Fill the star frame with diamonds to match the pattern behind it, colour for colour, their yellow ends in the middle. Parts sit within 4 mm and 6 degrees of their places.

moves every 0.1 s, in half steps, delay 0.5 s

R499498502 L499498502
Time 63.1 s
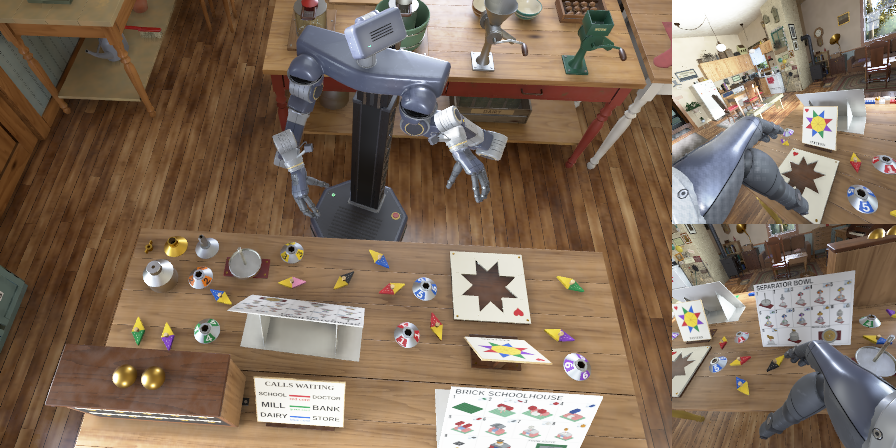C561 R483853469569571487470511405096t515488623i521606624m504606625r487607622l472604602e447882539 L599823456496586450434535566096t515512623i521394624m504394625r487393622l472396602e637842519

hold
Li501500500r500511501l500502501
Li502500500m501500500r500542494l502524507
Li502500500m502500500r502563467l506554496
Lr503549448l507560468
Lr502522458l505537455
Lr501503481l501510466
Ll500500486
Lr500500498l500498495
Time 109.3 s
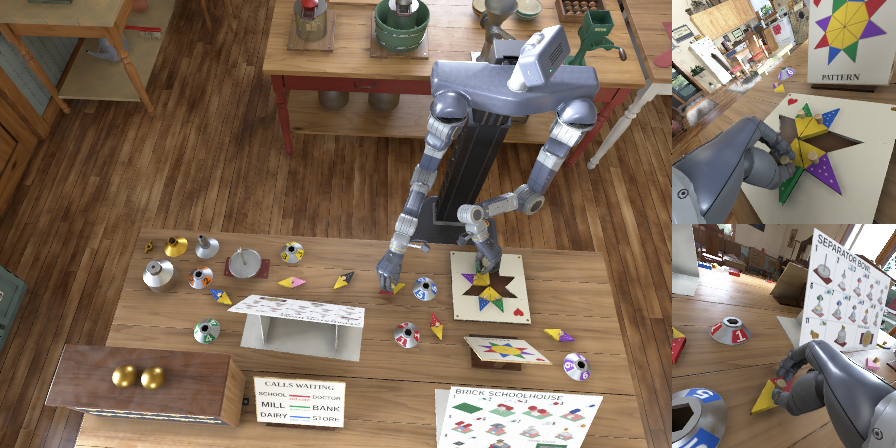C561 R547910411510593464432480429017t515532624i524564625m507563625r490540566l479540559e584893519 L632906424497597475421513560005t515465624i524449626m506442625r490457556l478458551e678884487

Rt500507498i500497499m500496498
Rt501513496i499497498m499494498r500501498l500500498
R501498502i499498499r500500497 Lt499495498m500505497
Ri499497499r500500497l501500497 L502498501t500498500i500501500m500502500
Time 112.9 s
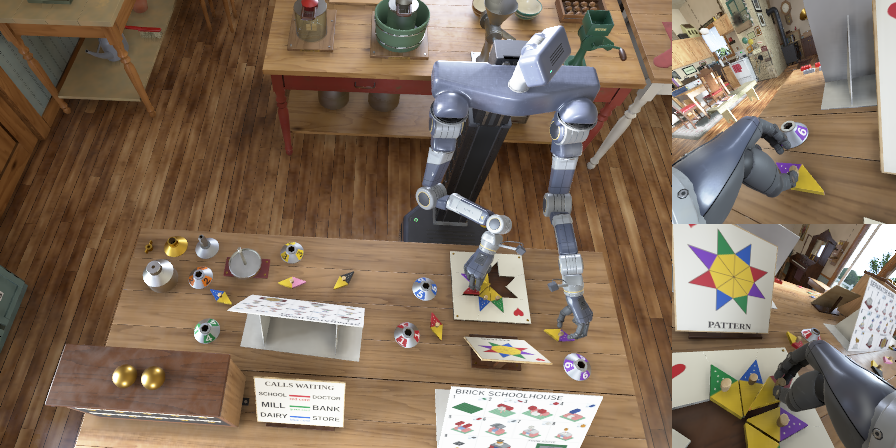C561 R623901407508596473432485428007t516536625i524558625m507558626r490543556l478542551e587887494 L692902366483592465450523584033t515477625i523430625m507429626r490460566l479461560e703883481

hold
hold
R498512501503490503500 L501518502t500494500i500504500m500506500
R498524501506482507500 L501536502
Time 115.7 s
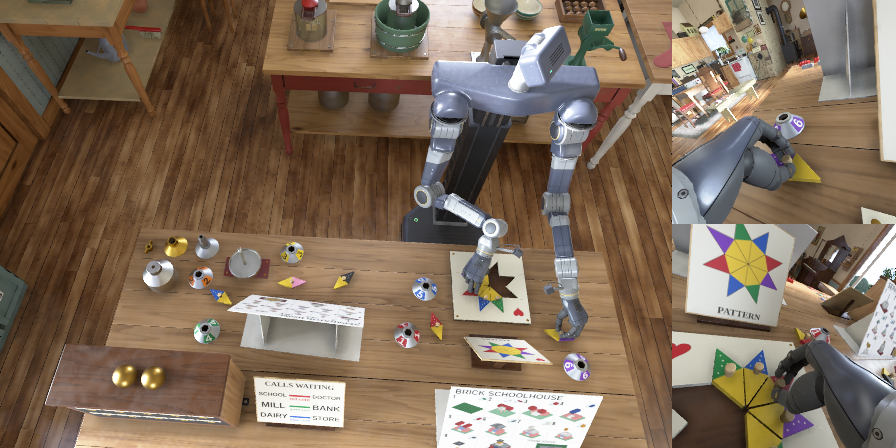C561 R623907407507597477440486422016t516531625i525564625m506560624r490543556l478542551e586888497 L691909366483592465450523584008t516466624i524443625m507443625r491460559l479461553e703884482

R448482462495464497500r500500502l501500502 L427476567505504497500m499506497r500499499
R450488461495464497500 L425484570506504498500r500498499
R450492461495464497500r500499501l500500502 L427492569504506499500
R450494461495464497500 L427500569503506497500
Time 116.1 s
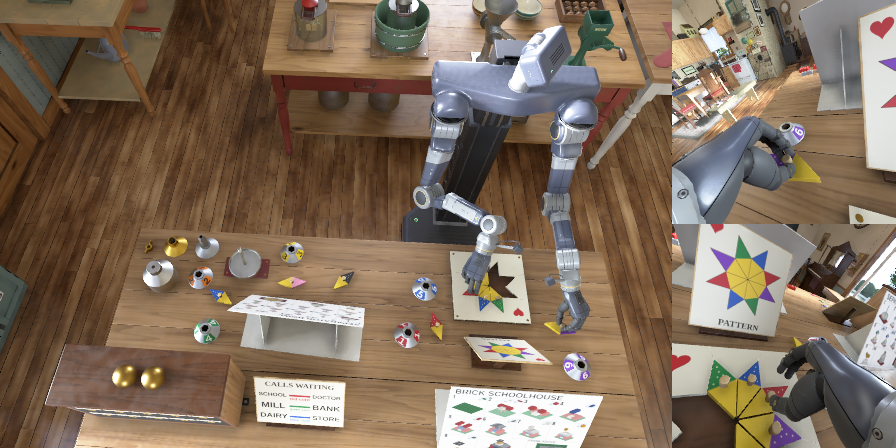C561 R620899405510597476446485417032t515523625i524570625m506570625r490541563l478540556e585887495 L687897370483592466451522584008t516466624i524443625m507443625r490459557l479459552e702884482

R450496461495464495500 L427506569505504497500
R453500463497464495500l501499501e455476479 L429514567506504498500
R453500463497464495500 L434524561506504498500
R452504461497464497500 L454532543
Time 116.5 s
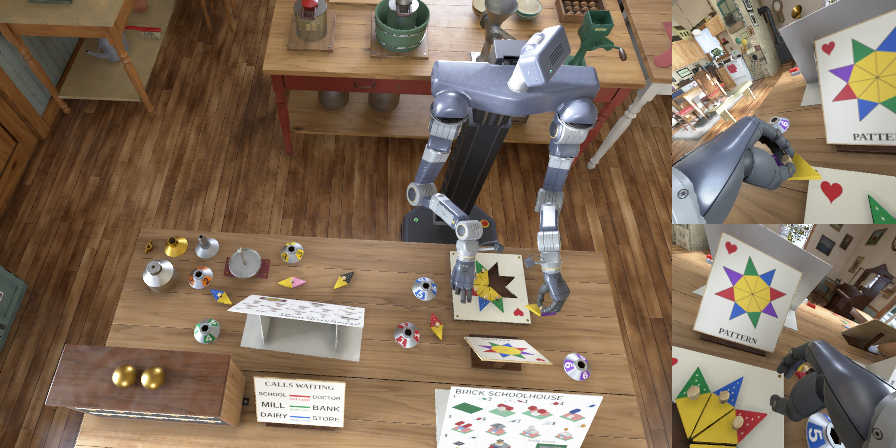C561 R609895396518596478471483406033t515523624i524570625m507571625r490541565l479540558e578886497 L671892385484594470454520586007t516465624i524444625m506443625r490457556l478458551e698886486

R452508461497464497500 L474534526502502499500
R454512460497464495500 L489524513
R457516462497466495500
R468524471497472497500
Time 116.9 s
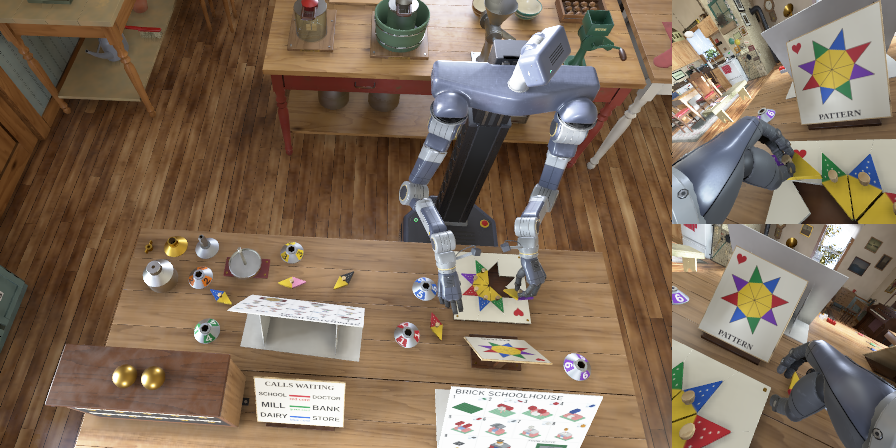C561 R598895387527594481497481402033t515523624i524570625m507571625r490540566l479539560e570883494 L655895400484595473457518589007t516465624i524444625m506443625r490457556l478458551e695889492

R479528483497482497500
R490518494499492498500
hold
Lt499489497
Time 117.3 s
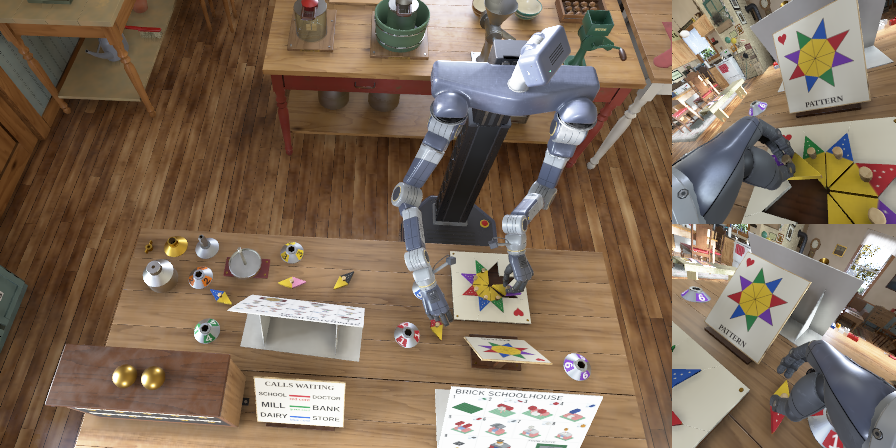C561 R587897378535593488523479405033t515523624i524570625m507571625r490540566l479539560e562874485 L649901405485596475458517589007t516465624i524444625m506443625r490457556l478458551e694890495

hold
hold
hold
L504498499
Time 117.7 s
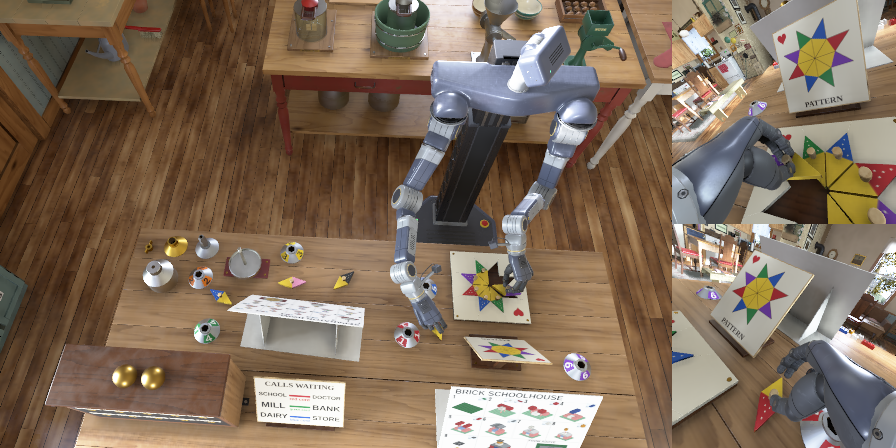C561 R583902374538592492534478409033t515523624i524570625m507571625r490540566l479539560e561868478 L649901405485596475458517589007t516465624i524444625m506443625r490457556l478458551e694890496

R505498503
L504500501
hold
hold
L501498502
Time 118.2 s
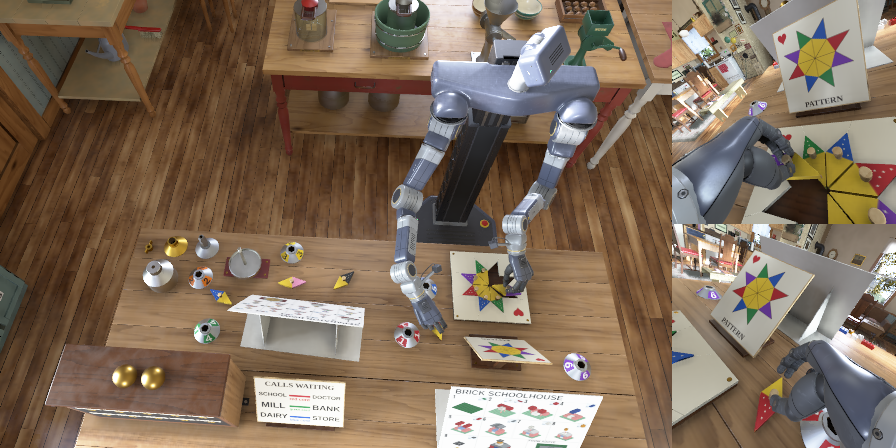C561 R583902374538592491534478408033t515523624i524570625m507571625r490540566l479539560e561868478 L649901405485596475458517589007t515465624i524444625m506443625r490457556l478458551e694890496

R501510502t500505500i500496500m500495500 L501502502501508498500
R501528502 L502508499507522496500e511500495
R502536501498500501500t500505500i500495500m500495500 L502514499507522496500e513500494
R502530501t500504500i500495500m500495500 L502512501504510499500e506500500
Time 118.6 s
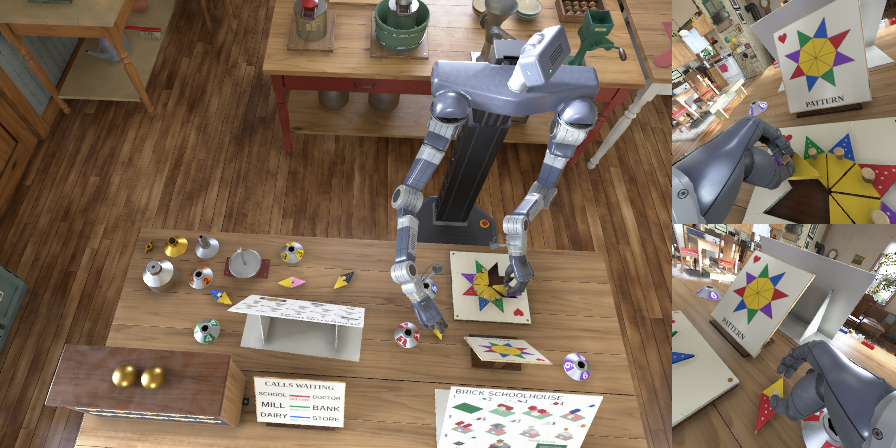C561 R584902375538592491534478408033t515523624i524570625m507571625r490540566l479539560e561868478 L650901405485596475458517589007t515465624i524444625m506443625r490457556l478458551e694890496

R501520502t500504500i500495500m500495500 L501512504
R501508502t500504500i500495500m500495500 L501512502500500500500t498489496
R501502504t500504500i500495500m500495500 L497508503
Rt500504500i500495500m500495500 L491504506
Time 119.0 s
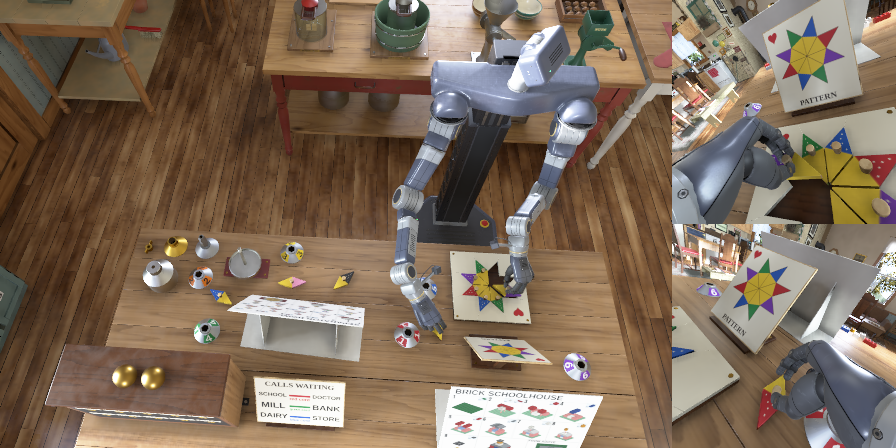C561 R584906375538592491534478408025t515527624i524567625m507566625r490540566l479539560e561869478 L650902405484597480468515594007t515465624i524444625m506443625r490457556l478458551e695890495

Rt500505500i500495500m500495500 L492506508
Rt500502499i500499499m500499499 L497510505
Rt500506498i499498499m499498498r500500499l500500499 L502510501
Rt501510496i499496498m499496497r500500497l500500497 L508506498
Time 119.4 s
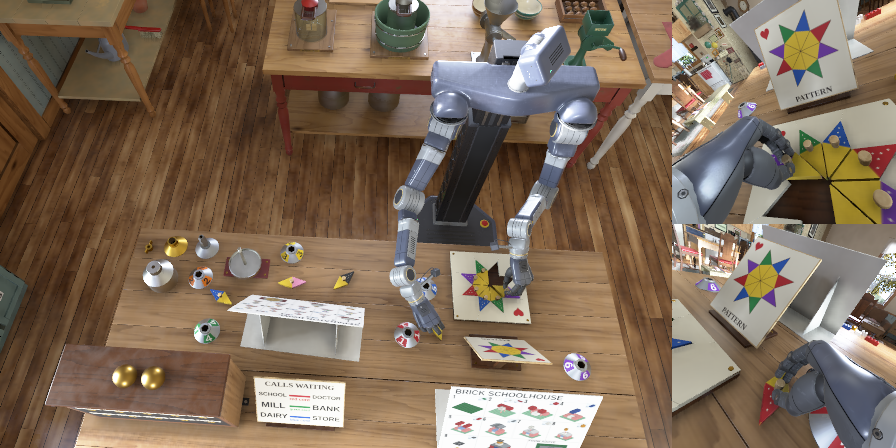C561 R584910374538592491534477409014t515532624i524560625m507560625r490540566l479539560e563869479 L650905405484597481470514595007t515465624i524444625m506443625r490457556l478458551e696890496

R502498501t501511496i499495498l501500497 L510502497
Rt501510497i499494498m500495498r500500497
Rr500500497l501501497
hold
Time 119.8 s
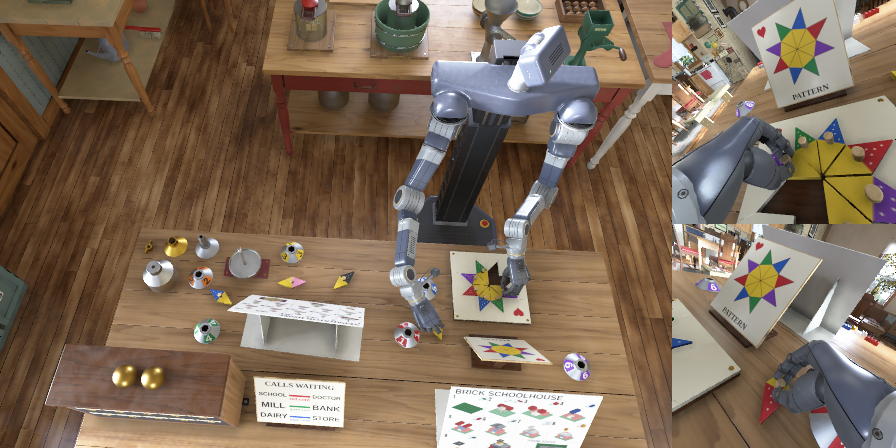C561 R584910375538592491534477409010t515533625i524558625m507558625r490540566l479539560e563870479 L648907406485597481470514595007t514465624i524444625m506443625r490457556l478458551e696890497

Rr500500497l500500498
R501492502t500510497r500500497l500500498 Lt500494498i499502499m500503499
R501482502 L501500502t500499500i500500501m500501500
R505466503 Lt500501500i500498500m500498500
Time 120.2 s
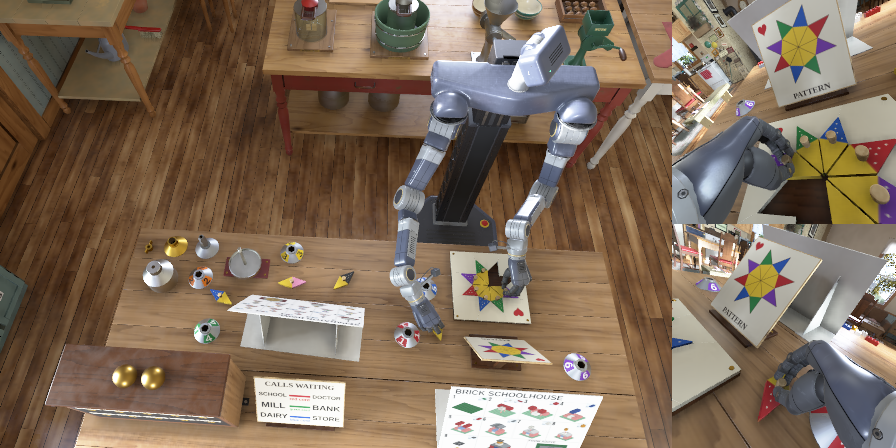C561 R584910375538592491534477409007t515535624i524557625m506557625r490540562l479539557e563870479 L649908405484597481470514594007t514465624i524444624m506443625r490457556l478458551e696891497

R510446506500504500500r500501499l500501498 L501498502t500502500i500497500m500497500
R523442517501514502500 L501496502t500503500i500496500m500496500
R544454532502526501500 L501490502t500508500i500492500m500491500r500501502l500501501
R563466541502534501500r499501499l500501499 L501478502t500509500i500490501m500490500r500503503l501503503
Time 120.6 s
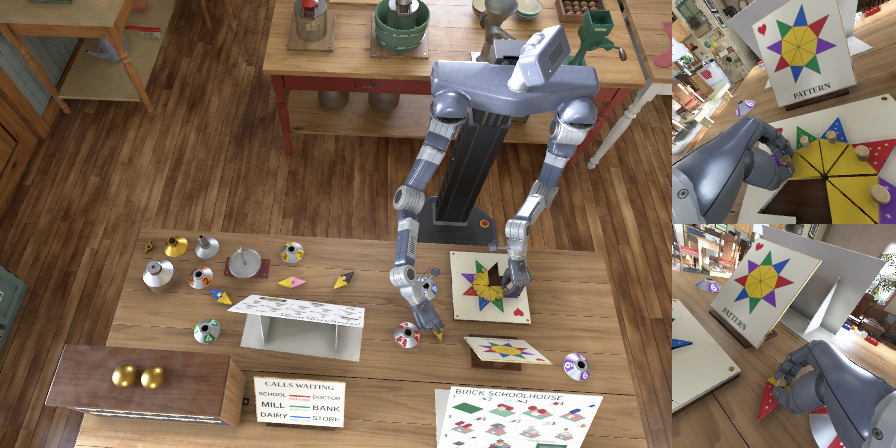C561 R584909374538592491534477409007t515535624i524557625m506557625r491540559l479540554e563869479 L649908405484597481470514594007t514466624i523444624m506443625r490457556l478458551e696891497

R568476544501538502500 L501464502r500501505l501502505
R570480544501538502500 L520450507t501503500i500495500r500501503l500501503
R567484542501538502500r500502499 L551440513496500499500i500498500r500500502l500500502
R565488543502540501500 L577444519494500500500r500500502l500500502
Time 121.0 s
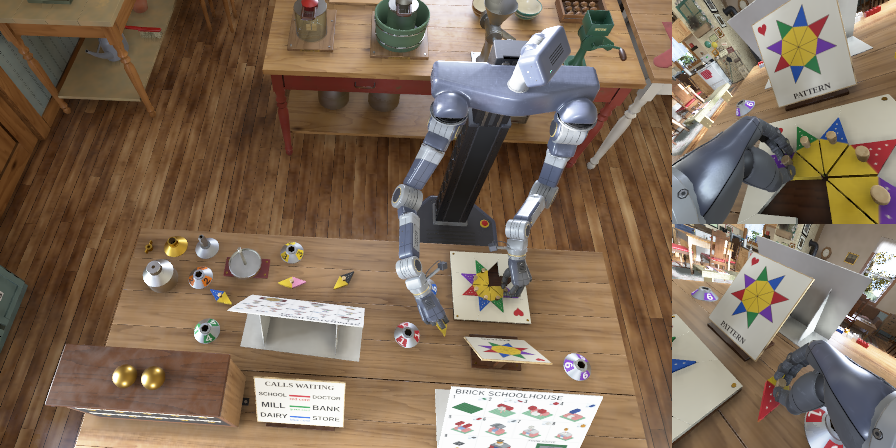C561 R587899377536593488527478406007t515535624i524557625m506557625r491540558l479541552e561871481 L649907405485597481470514594015t514469624i524440625m506439625r490457556l478458551e696891497

R565490543502540501500e538516511 L593456523492500500500m501500500r500500502
R565492541501538504500e535510501 L599466523491500498500r500500502l501500502
R565496541503538503500e537504492 L601472523491498498500r500500502
R565496541502540501500e537500484 L599476523491498498500r500500502l500500502
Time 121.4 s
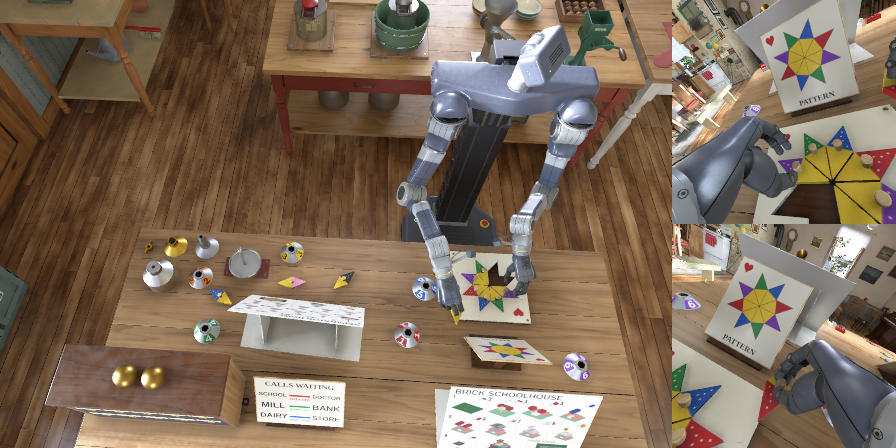C561 R601894386530593480500479402007t515535624i524557625m506557625r490541557l478541551e568881491 L652898406485597480470514594032t515477624i524430625m506430625r490459561l478461555e696890495

R565498541502540501500 L599480523491500498500r500500502l500500502
R565500541502538501500 L602482525491500498500
R565500541502538501500 L602482525491498498500r500501501
R565504541502538501500 L602484525492498500500
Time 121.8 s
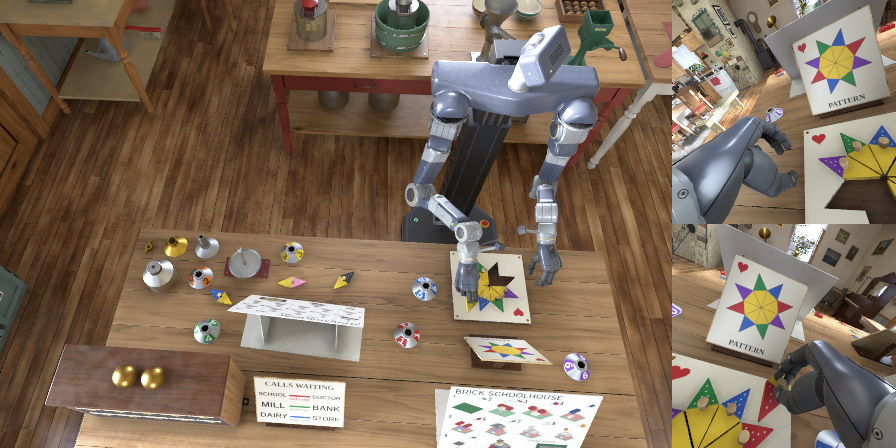C561 R616893395521594473471480406007t515535624i524557625m506557625r490543556l478541551e577885495 L673889410485595474470521593032t515477624i524430626m507430625r490459563l479461558e699892505

R564506539502538499500 L601486523492500500500
R562512539504538499500 L602486525491500498500
R563518541504538501500 L602486525491498498500
R555524537502534501500 L593488523493498498500
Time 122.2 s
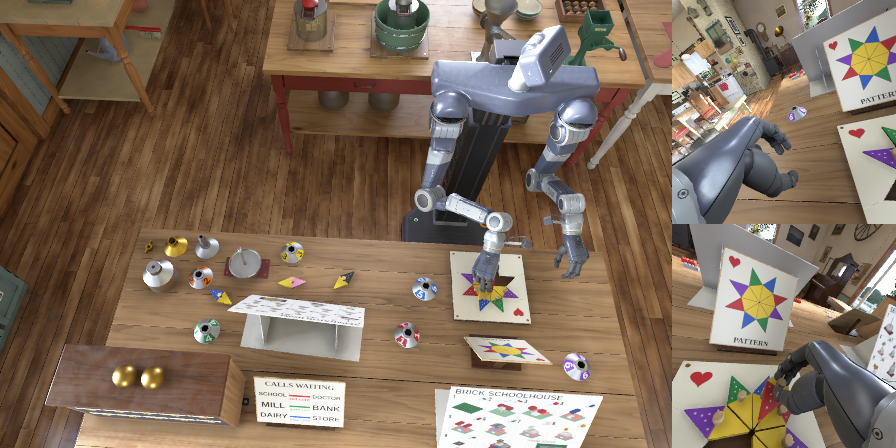C561 R630893403512595470445481419007t515535624i524557625m506557625r490543556l478541551e586885490 L696885415486594468470527591032t515477624i524430626m507430625r490459565l478461560e698893515

R538530527502524499500 L577492519493500498500
R521526515502514499500 L551494513
R506512507 L519496507
hold
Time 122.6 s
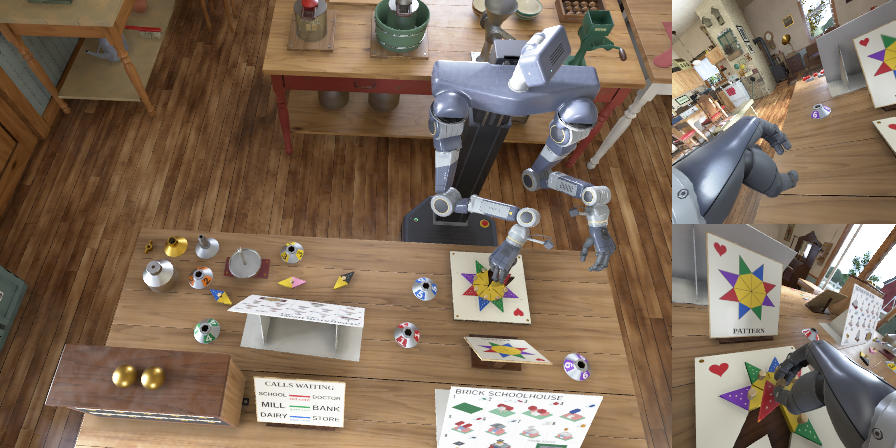C561 R644895412502595470424482438007t515535624i524557625m506557625r490543556l478541551e599880483 L719881420487591462469533589032t515477624i524430626m507430625r490460566l478461560e696893519

hold
hold
hold
hold
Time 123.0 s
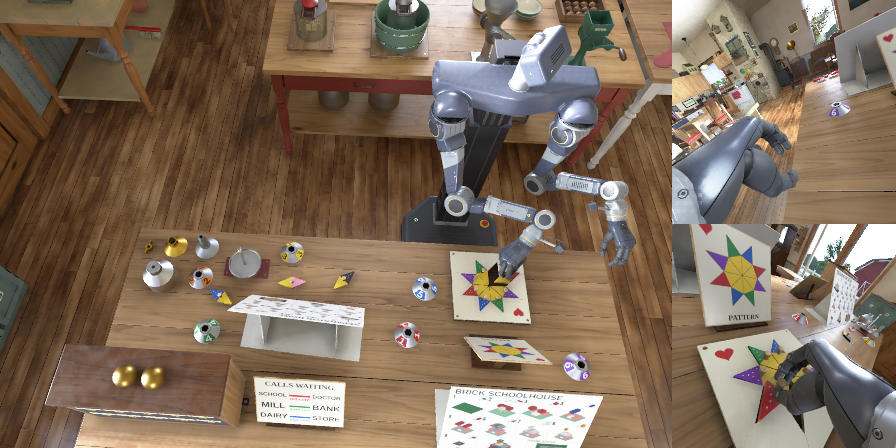C561 R652901417497596471415482451007t515535624i524557625m506557625r490543556l478541551e610877482 L734880423488590458469537588032t515477624i524430626m507430625r490460566l478461560e698893515

R496500501 L497498503
hold
hold
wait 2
R498512501497500503500
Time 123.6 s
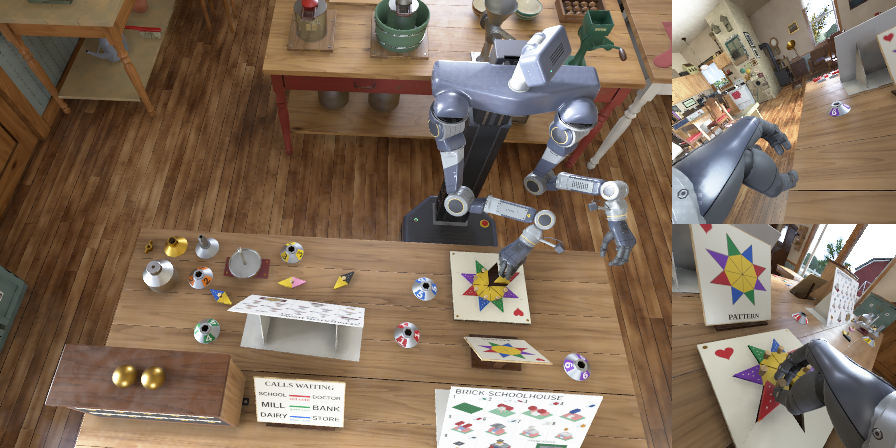C561 R652901417497596471415482451007t515535624i524557625m506557625r490543556l478541551e610877482 L734880423488590458469537588032t515477624i524430626m507430625r490460566l478461560e698893515

R498524501495500505500
R498522501
R496514501
R492506500
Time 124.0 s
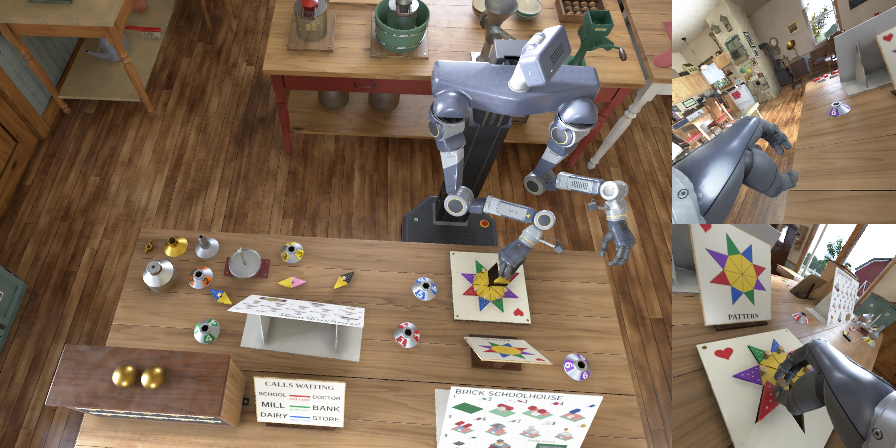C561 R651901417497596471415482451007t515535624i524557625m506557625r490543556l478541551e610877482 L733880423488590458469537588032t515477624i524430626m507430625r490460566l478461560e698893515

R485502498
R489506499
R496512501
R503510505
